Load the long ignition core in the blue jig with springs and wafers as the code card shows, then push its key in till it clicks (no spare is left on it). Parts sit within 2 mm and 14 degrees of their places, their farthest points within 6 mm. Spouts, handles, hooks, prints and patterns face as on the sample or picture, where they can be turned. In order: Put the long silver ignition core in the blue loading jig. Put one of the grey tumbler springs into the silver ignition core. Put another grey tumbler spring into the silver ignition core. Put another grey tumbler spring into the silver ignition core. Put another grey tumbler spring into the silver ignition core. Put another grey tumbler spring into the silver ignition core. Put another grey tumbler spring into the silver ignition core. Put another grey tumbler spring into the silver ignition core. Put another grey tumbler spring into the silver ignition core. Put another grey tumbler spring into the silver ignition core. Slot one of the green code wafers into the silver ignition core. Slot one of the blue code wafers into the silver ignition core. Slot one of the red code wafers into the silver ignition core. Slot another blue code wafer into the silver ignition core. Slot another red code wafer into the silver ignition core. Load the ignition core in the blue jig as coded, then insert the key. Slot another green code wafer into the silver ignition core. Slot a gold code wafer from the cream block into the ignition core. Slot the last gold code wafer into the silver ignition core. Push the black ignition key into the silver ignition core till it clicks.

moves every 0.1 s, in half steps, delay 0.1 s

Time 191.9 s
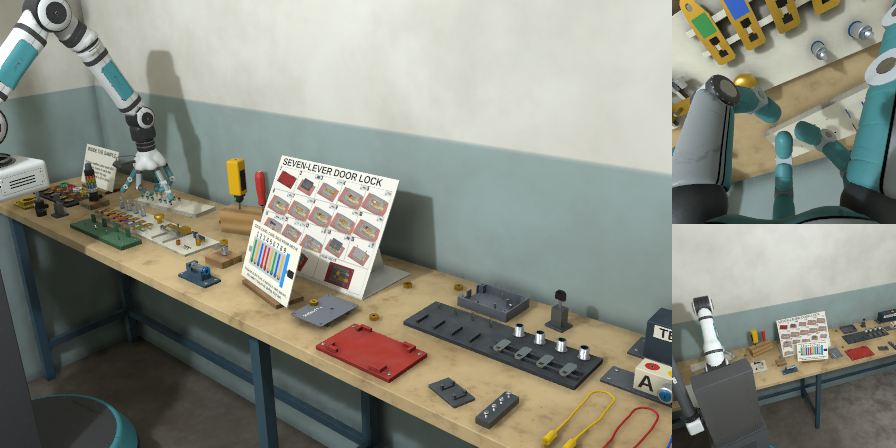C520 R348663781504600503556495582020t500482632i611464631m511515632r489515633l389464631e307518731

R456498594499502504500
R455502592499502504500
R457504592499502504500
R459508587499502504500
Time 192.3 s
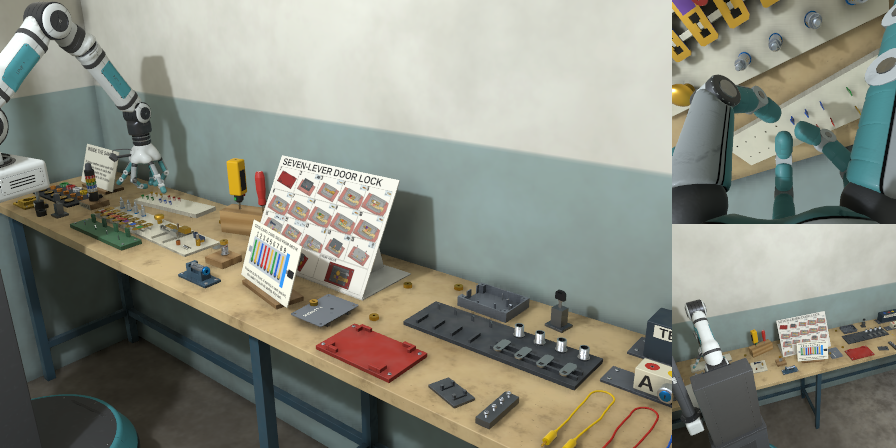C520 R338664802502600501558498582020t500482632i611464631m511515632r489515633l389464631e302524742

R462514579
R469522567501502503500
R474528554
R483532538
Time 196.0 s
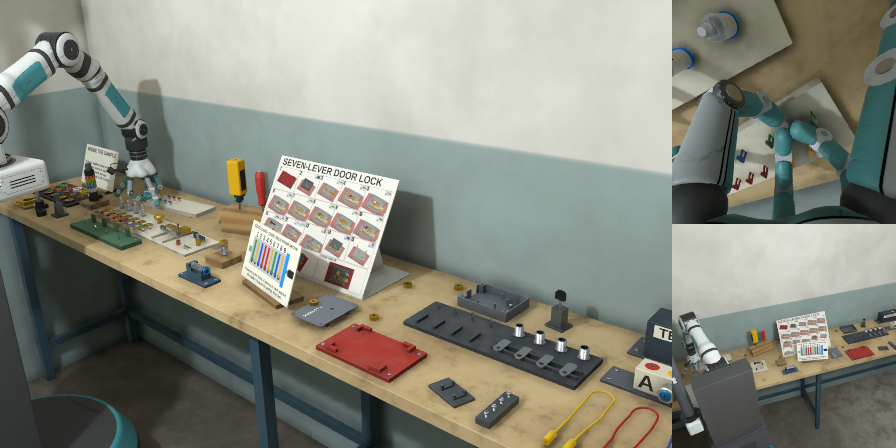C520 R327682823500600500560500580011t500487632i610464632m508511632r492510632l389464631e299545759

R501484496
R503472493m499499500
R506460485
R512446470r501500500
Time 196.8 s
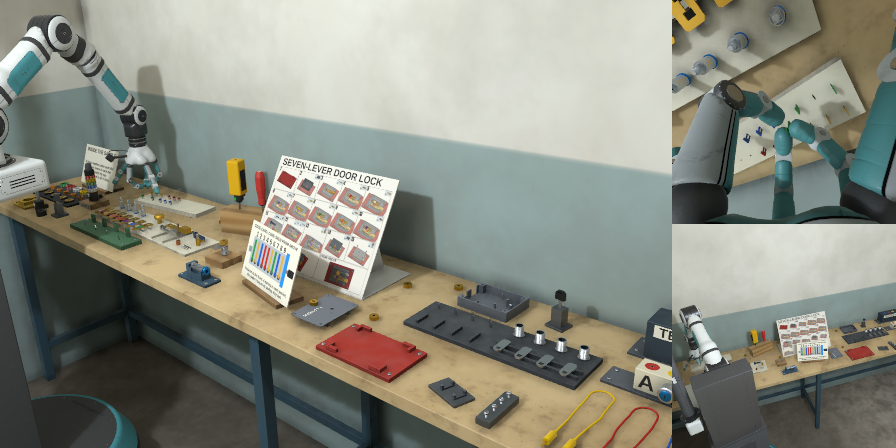C520 R331668814500600500560500580010t500487633i613464629m508511633r492510633l388464630e299531750

R543482403m500499499
R544490401500502500500
R544496401
R544498401498502499500m499500499
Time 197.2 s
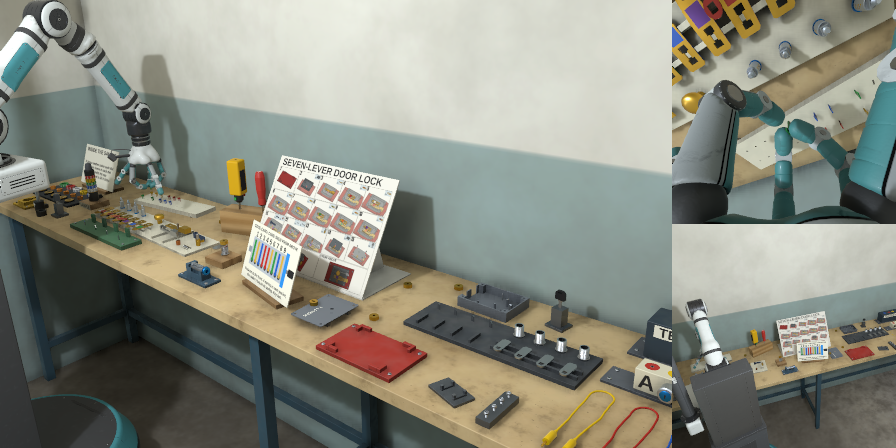C520 R340663793500600501561499579010t500487633i613464629m508510633r492510633l388464630e303522739

R544498401498504499500r501501500
R542498400
R542498400500502500500m499501500
R541498402500502500500
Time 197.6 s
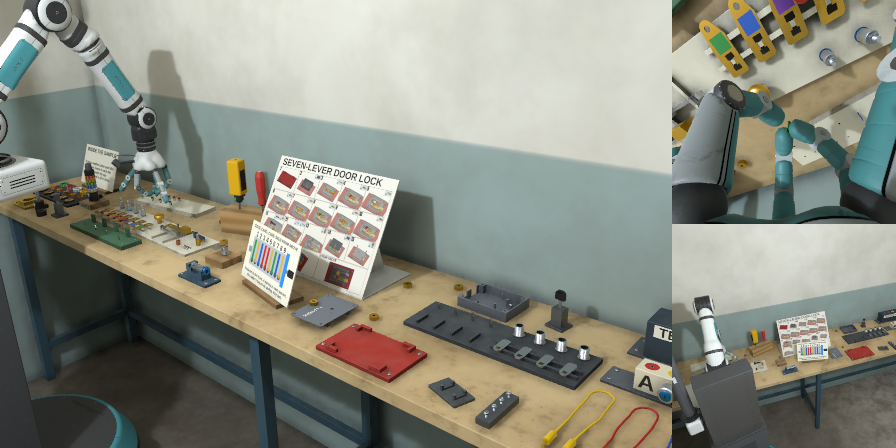C520 R350663772500600500562500578010t500487633i613464629m508510632r492511633l388464630e309518729

R543498403
R543498403498504499500
R544498401
R542498400
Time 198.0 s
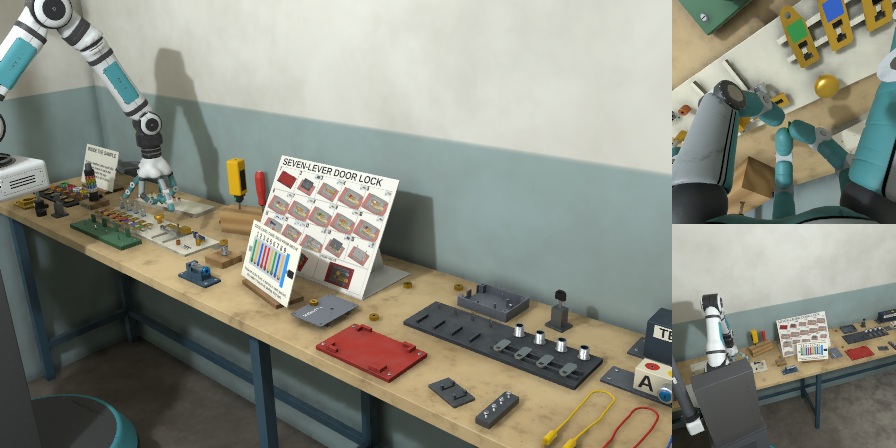C520 R359663751500600501564500577010t500487633i613464629m508511632r492511633l388464630e314515719

R541500402498502499500
R543498403498504499500
R541498402
R541498402500502500500
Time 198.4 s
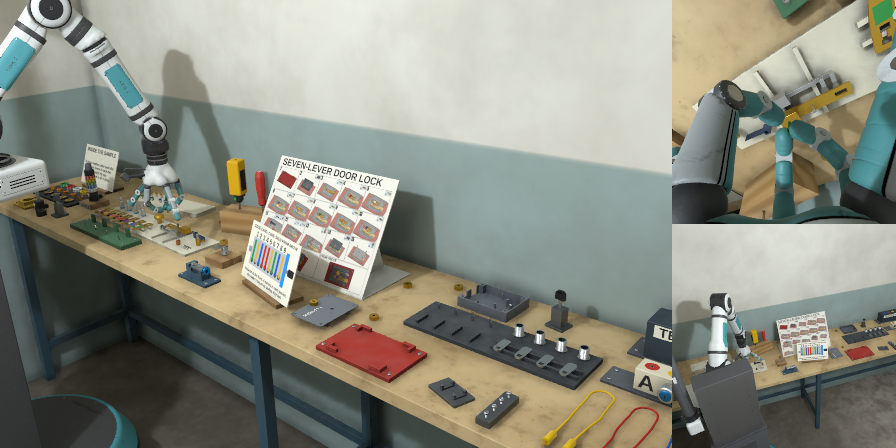C520 R368663730500600500565500576010t500487633i613464629m508511632r492511633l388464630e319514708

R541500402500502500500r501500500
R543500403498504499500
R541498402m499500500
R541498402498502499500
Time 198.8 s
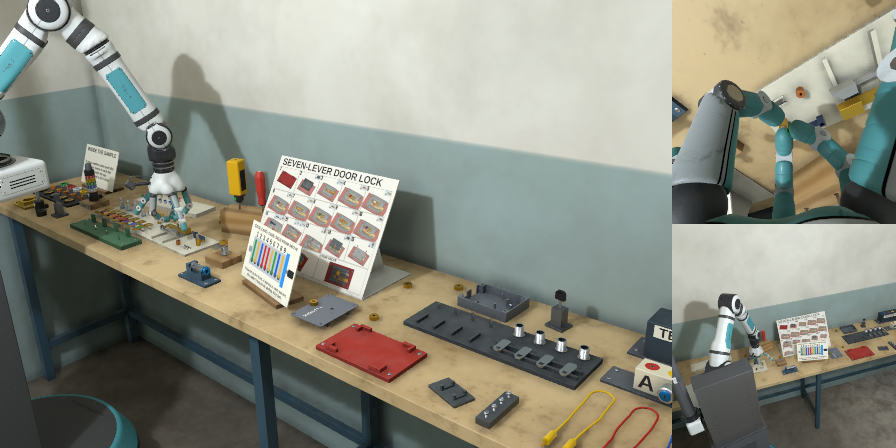C520 R378663709500600501567500574011t500487633i613464629m508511632r492511633l388464630e323515697

R541498402r501499499
R541498402500502500500
R540498404
R540500404498502499500
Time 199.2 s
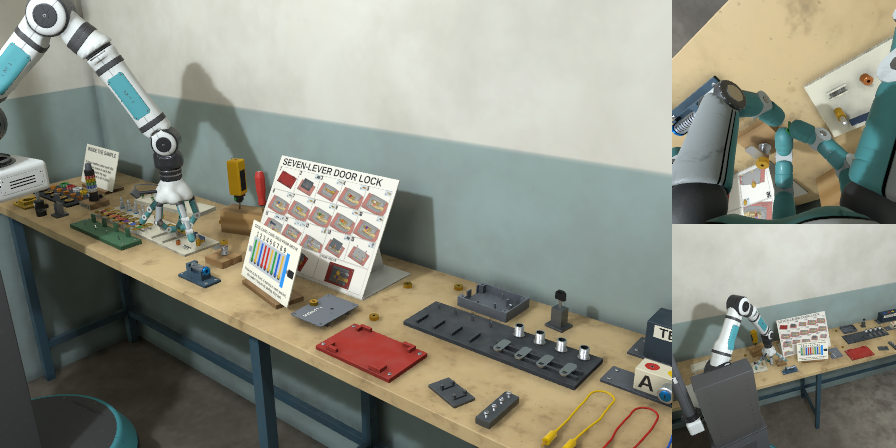C520 R387663688500600501568500574010t500487633i613464629m508511633r492511633l388464630e328518686

R540502406
R537504412498502499500m499499500
R533508423
R522522446
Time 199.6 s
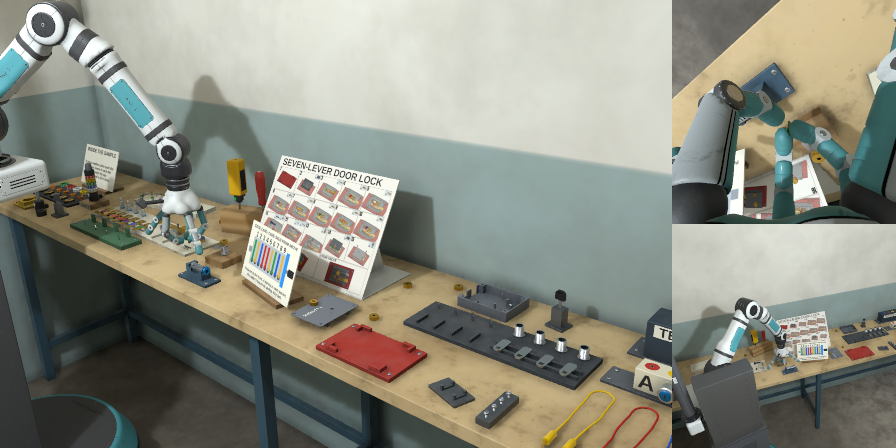C520 R396664668500600500569500573010t500487633i613464629m508511633r492511633l388464630e332523676

R512534470499502497500
R505534487m499500499
R500526496
R498514499500500500500
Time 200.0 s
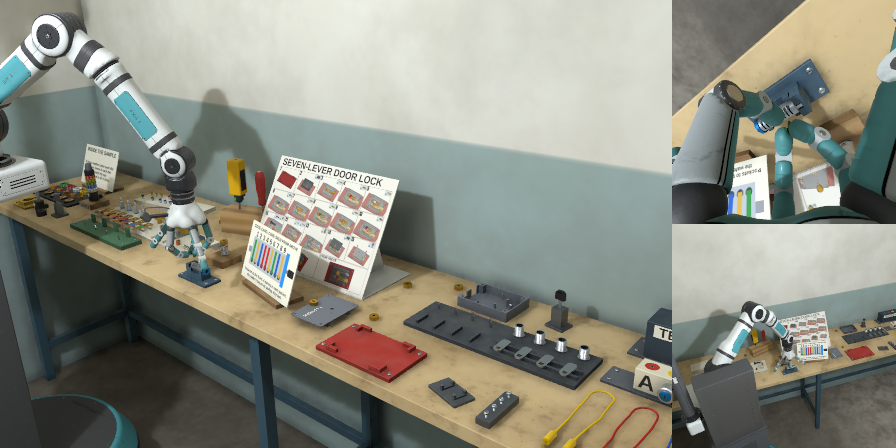C520 R400670659500600500569500572010t500487633i613464629m508510633r492510633l388464630e336529672

R497502501
hold
hold
hold
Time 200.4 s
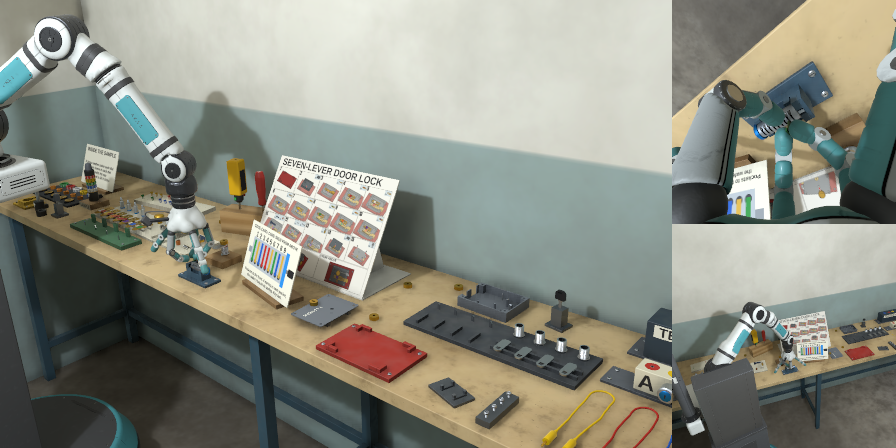C520 R400672659500600500569500572010t500487633i613464629m508510633r492510632l388464630e337530672

Rr502500500
R497498501
R497498503
hold
hold
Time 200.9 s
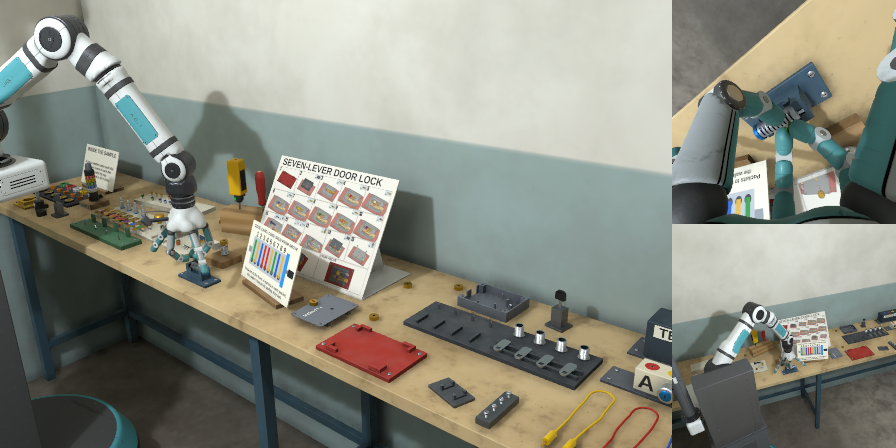C520 R400672659500600500569500572010t500487633i613464629m508510633r492510633l388464630e337530672

Rm499500500
Rr501500499
R498502499
R498508499
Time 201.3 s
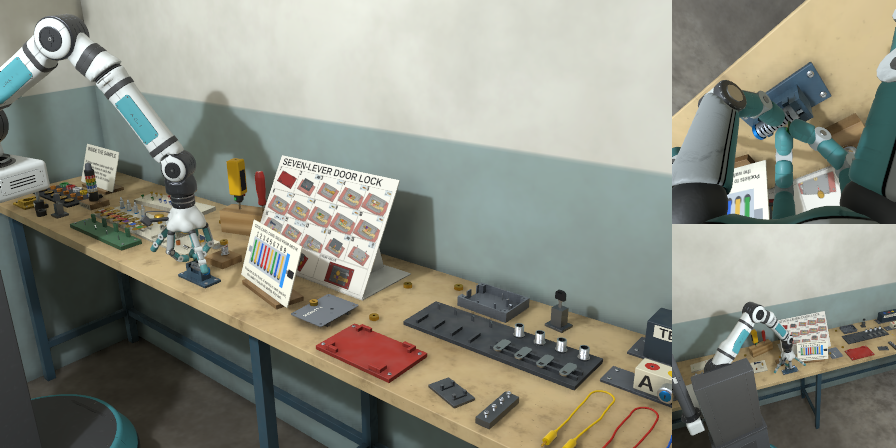C520 R400672660500600500569500572010t500487633i613464629m508511633r493510633l388464630e337530672

R498508499
R498504499
R497502501m498500499
hold
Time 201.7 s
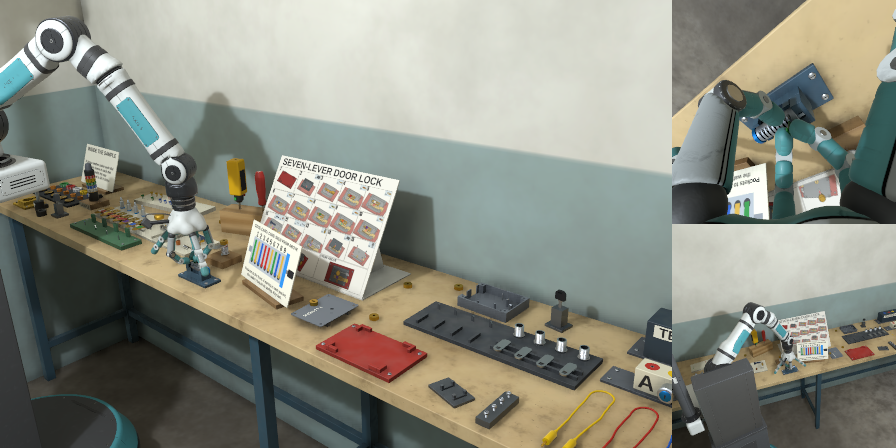C520 R400674659500600500569500572010t500487633i613464629m508511633r492510633l388464630e338531672

R495500502
hold
hold
R497498503
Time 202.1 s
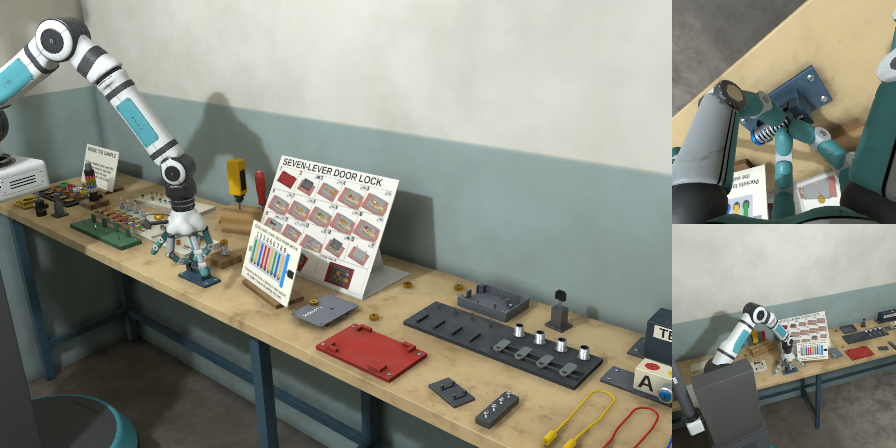C520 R399674660500600500569500572010t500487633i613464629m508511633r492510632l388464630e338531672

hold
R497498503r501501499
R497500501
R500500500r502501500
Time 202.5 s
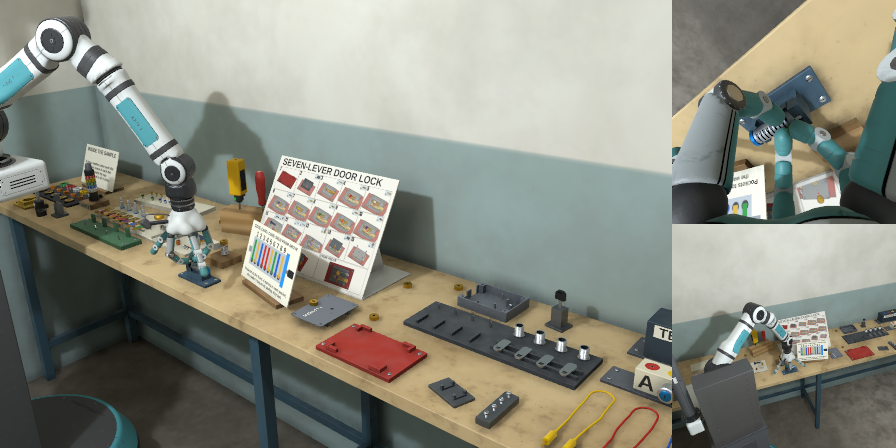C520 R399674660500600500569500572010t500487633i613464629m507511633r492511632l388464630e338531672

R501500498
R501498498m499500499
R499500497
R498502499
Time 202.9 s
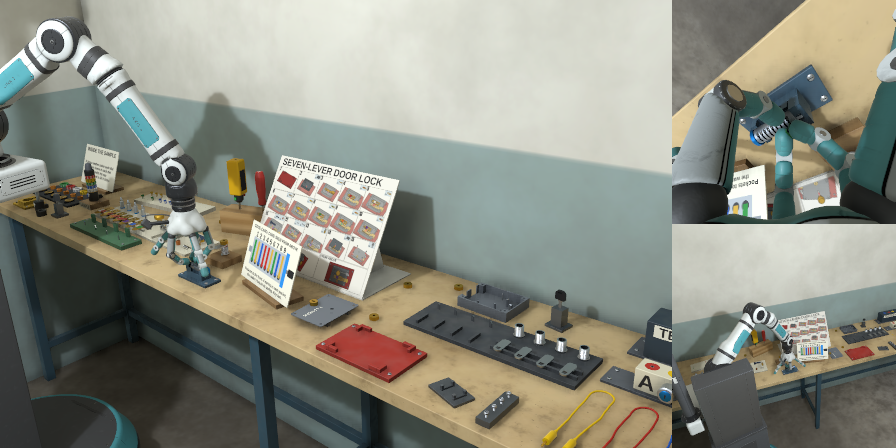C520 R399675660500600500569500572011t500487633i613464629m508511632r492511633l388464630e338531672

Rm499500500
hold
Rr502499499
hold
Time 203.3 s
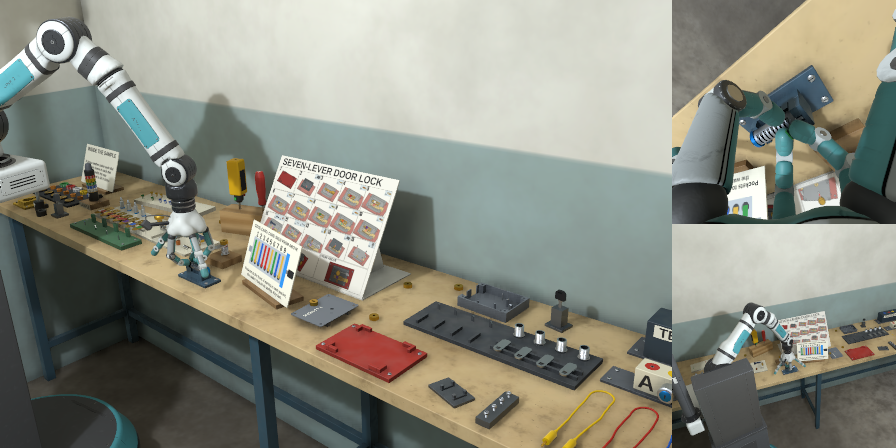C520 R399675660500600500569500572011t500487633i613464629m508511632r492511633l388464630e338532672

hold
hold
hold
R498496499
R494496498m499499500
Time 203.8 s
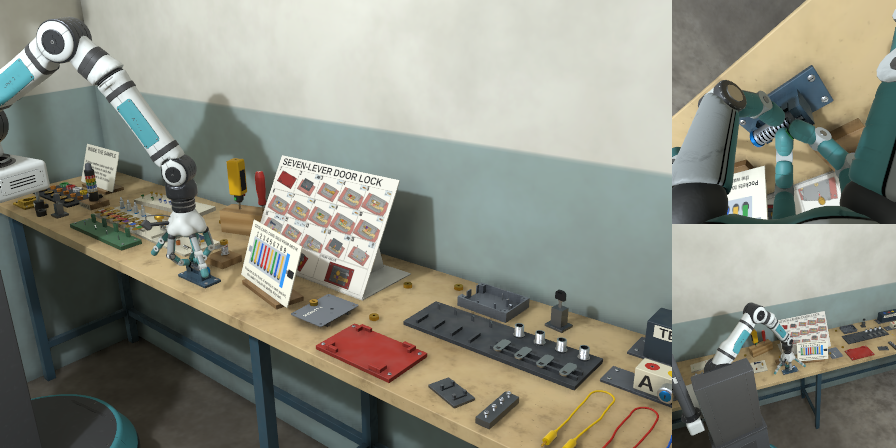C520 R399675660500600500569500572011t500487633i613464629m508511633r493511633l388464630e338532672

R493496495
R495498496
R498500499r501499500
R499502502
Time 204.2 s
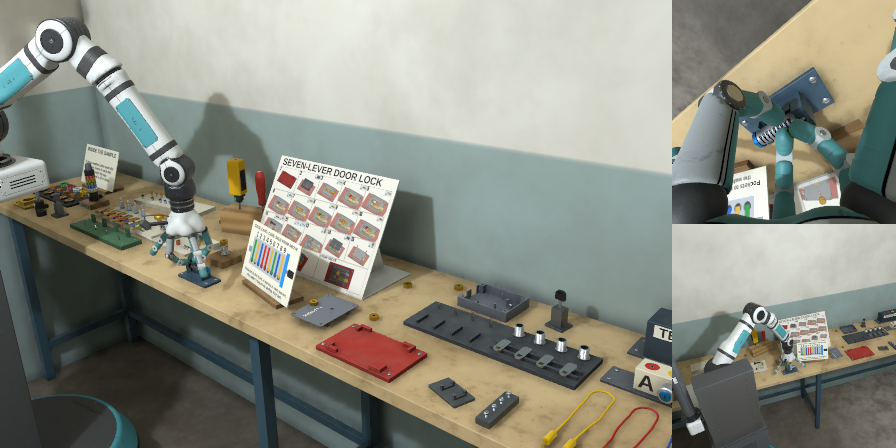C520 R399675659500600500569500572010t500487633i613464629m508510633r493511633l388464630e338531671

R499502502m498500499
R499500502r501499499
R501500503
hold
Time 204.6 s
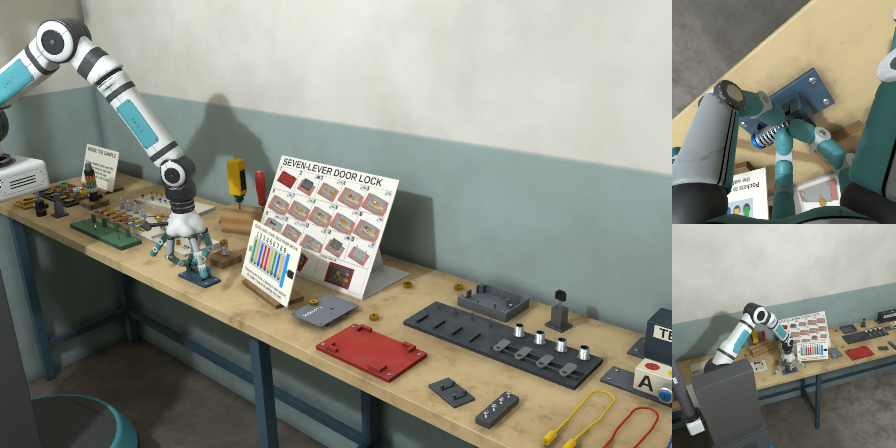C520 R399675659500600500569500572010t500487633i613464629m508510633r492510633l388464630e338532671

Rm499501499
hold
Rr501500499
hold
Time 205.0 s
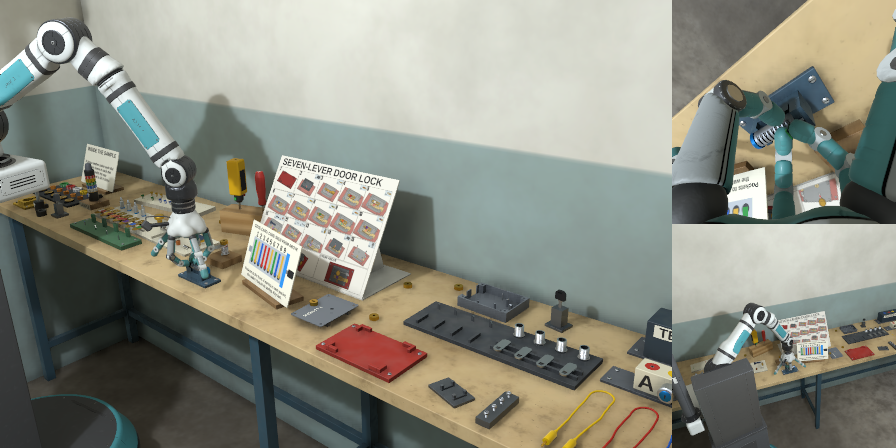C520 R399676660500600500569500572010t500487633i613464629m508510632r492510633l388464630e338532672

hold
R496498499t500498500m500502500r500502499
R496496499t500495500m502505500r498505500
R499488497m502506500r497506500
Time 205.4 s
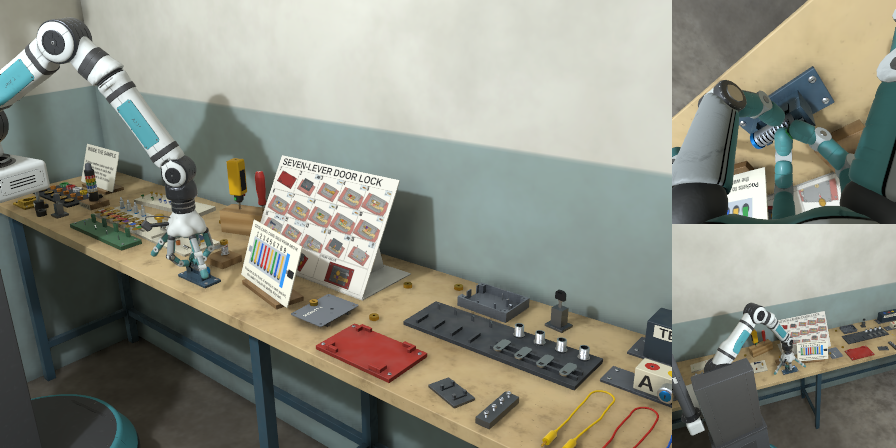C520 R399676659500600500569500572011t500487633i613464629m508511632r492511632l388464630e338532671

R504480495m502504500
R514476491m502501501r498501501
R527476487m501499501
R530480484
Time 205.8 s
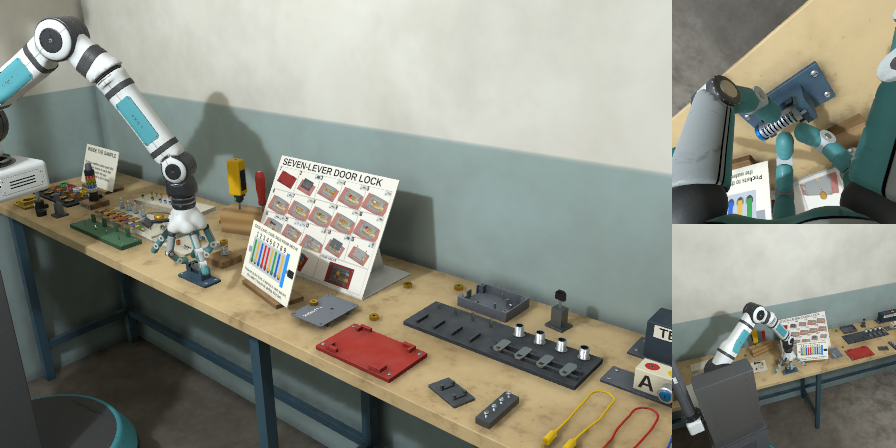C520 R401672658500600500569500572021t500482633i613464629m510516632r489516632l388464630e337531671

R527486485
R520488488
R514490493
hold
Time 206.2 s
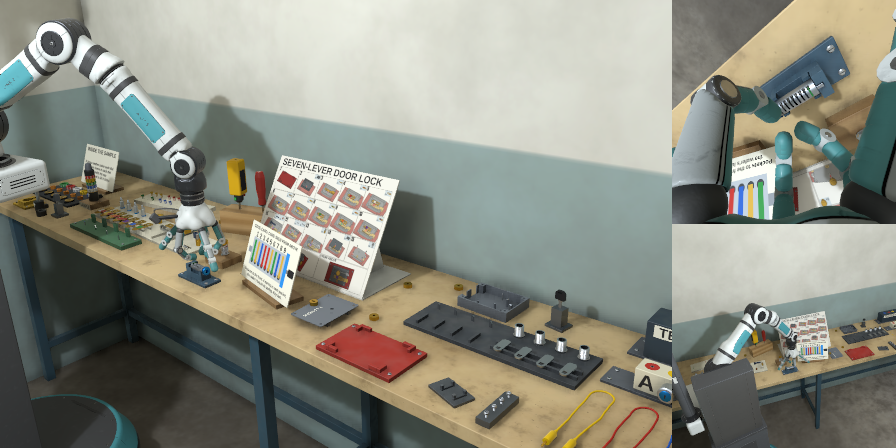C520 R407669655500600500569500572021t500482633i613464629m511515633r489515633l388464630e338532670

R502498501
hold
hold
R495488507
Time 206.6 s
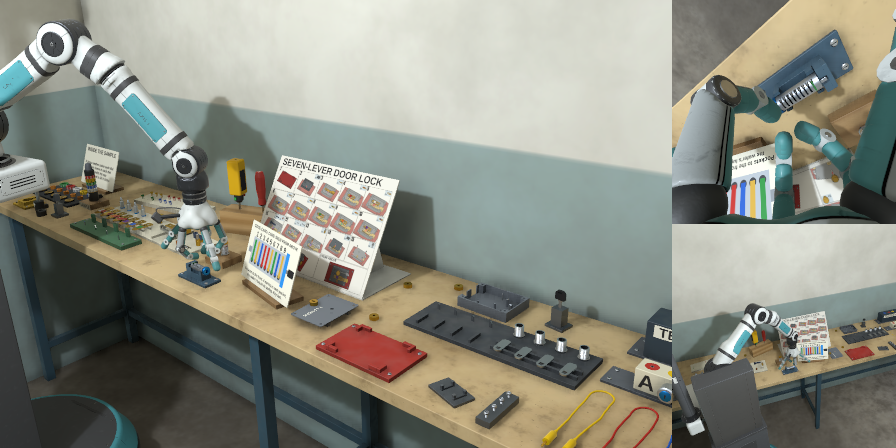C520 R408669655500600500569500572021t500482633i613464629m511515633r489515633l388464630e339533670

R491478518
R483476536500498500500
R477480558
R471486577
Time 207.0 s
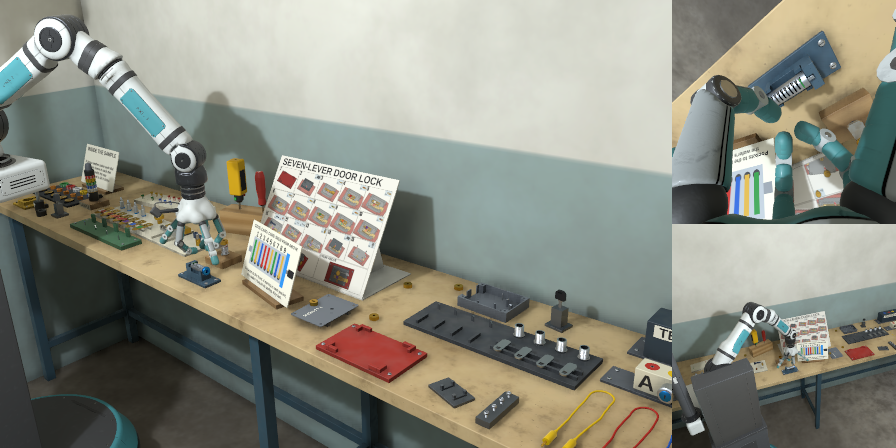C520 R406665659500600500569500572021t500482633i613464629m511515633r489515633l388464630e337529672

R465490592500498500500
R461492598
R460494600500498500500
R459498602
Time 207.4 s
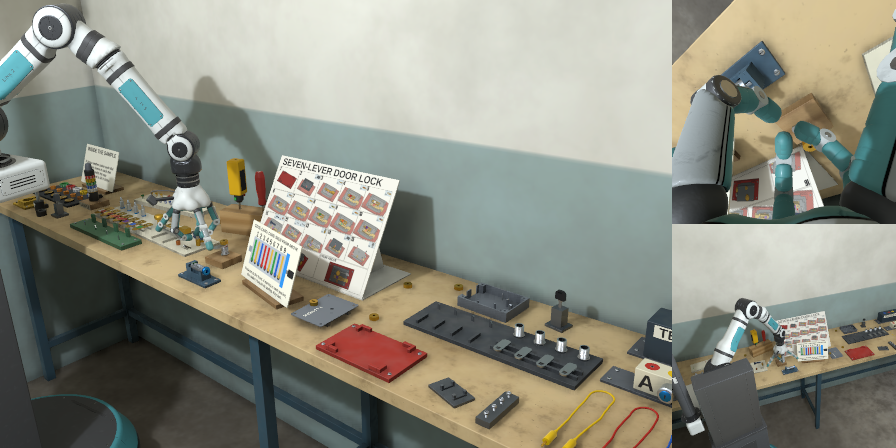C520 R400663678500600500568500573021t500482633i613464629m511515633r489515633l388464630e333524682

R461498603502498501500
R461498603502496501500
R461498603
R459500602500498500500
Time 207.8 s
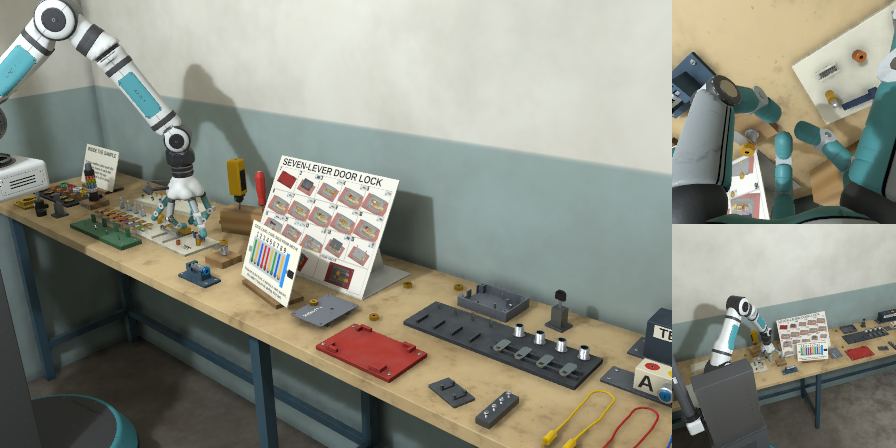C520 R392663700500600500567500575021t500482633i613464629m511515633r489515633l388464630e329520693

R459498602500498500500
R460498600502496501500
R460498600
R460498600502498501500
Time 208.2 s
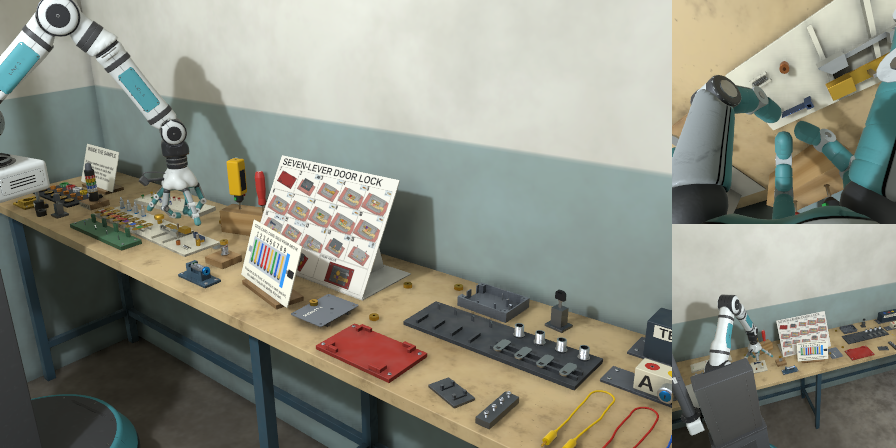C520 R383663723500600499565501576021t500482633i613464629m511515633r489515633l388464630e325519704

R461498603502496501500
R462498601
R462498601503498499500
R460498600501498498500
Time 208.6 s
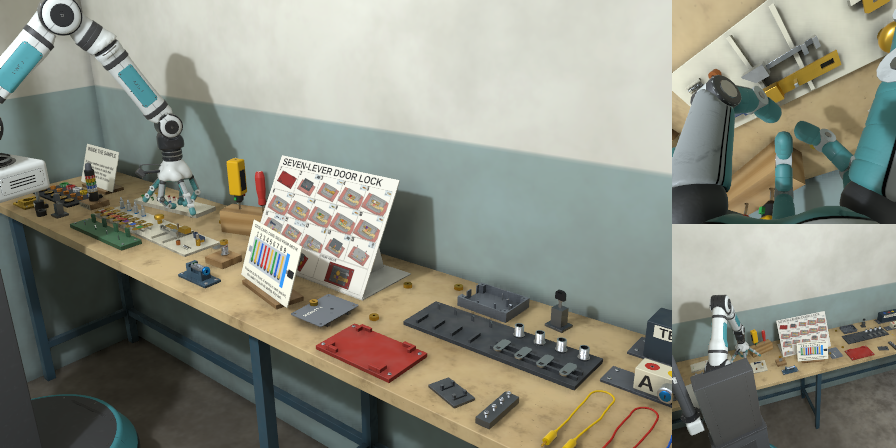C520 R375663745500600499564501577021t500482633i613464629m511515633r489515633l388464630e321519715

R460498600500496500500
R462498601
R462500601502498501500
R462500601502498501500
